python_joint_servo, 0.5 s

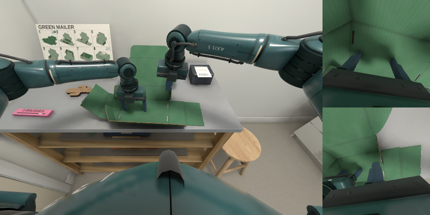R joints 98 15 -95 80 -87 78 -116, 530 -4 113, 16 12 -98, 2 -99 -12, 0. L joints 91 35 -102 93 90 -78 59, 486 149 15, 0 0 -100, 1 -100 0, 84. Torso joints 307. Base. Head 3 47. Camera 106 4 435, 68 4 -73, 5 -100 0
right.servo_j([1.705, 0.265, -1.659, 1.396, -1.526, 1.365, -2.021])
right.gripper.move(0.000)
left.servo_j([1.584, 0.603, -1.780, 1.621, 1.572, -1.368, 1.024])
left.gripper.move(0.084)
torso.move(0.307)
base.move(0.000, 0.000, 0.000)
head.move(0.052, 0.821)

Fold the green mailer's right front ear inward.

right.servo_j([1.759, 0.534, -1.702, 2.015, -1.574, 1.354, -1.662])
left.servo_j([1.563, 0.594, -1.794, 1.606, 1.559, -1.352, 1.026])
torso.move(0.306)
